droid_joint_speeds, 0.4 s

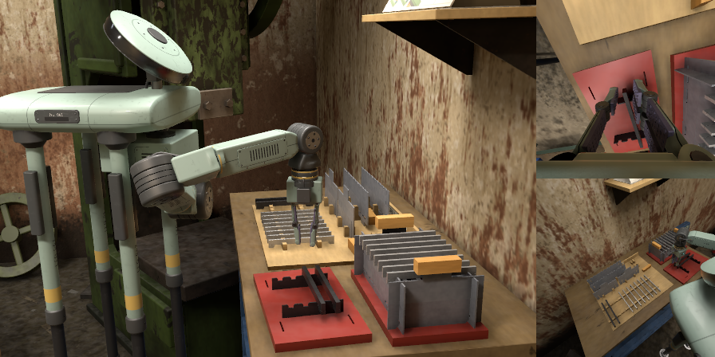R joints 86 111 -68 124 -60 95 -51, 560 -100 127, 0 -1 -100, 100 9 0, 24. Torso joints 612. Base. Camera 775 -1408 630, -22 94 -26, 98 22 -3

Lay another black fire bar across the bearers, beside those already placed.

[-0.44, 0.01, 0.12, 0.31, 0.10, -0.10, 1.29, 0.80, 0.001, 0.000, 0.000, 0.000]
